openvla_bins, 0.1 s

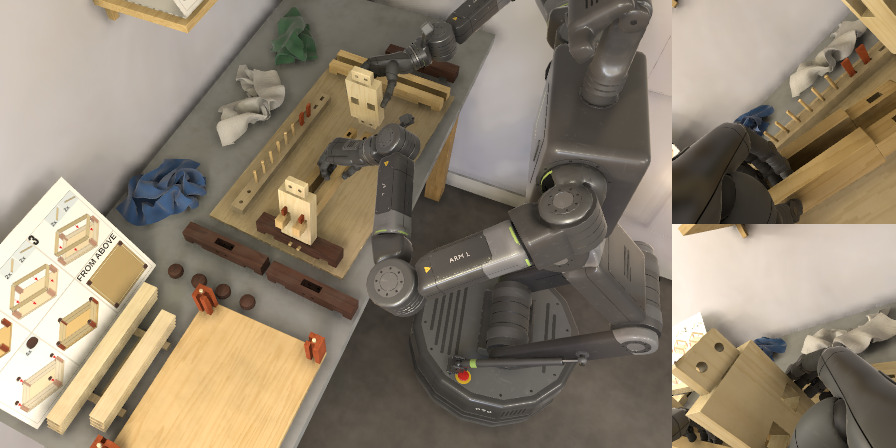R 75 -309 1436, -43 90 -9, -88 -40 27, 74, tips 14 2 125, 20 91 126, 4 91 125, -13 91 122, -27 90 109. L 8 -124 1406, -20 53 82, 85 51 -13, 15, tips 16 -32 124, 21 -61 125, 4 -62 125, -12 -62 121, -27 -57 109. Base. Camera 1223, -3 -55 -83

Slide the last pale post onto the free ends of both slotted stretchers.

128 128 128 128 128 128 158 128 128 128 128 128 128 128 128 128 128 128 128 128 128 128 126 129 123 135 131 126 0 128 128 128 128 128 128 128 128 128 128 128 128 128 128 128 128 128 128
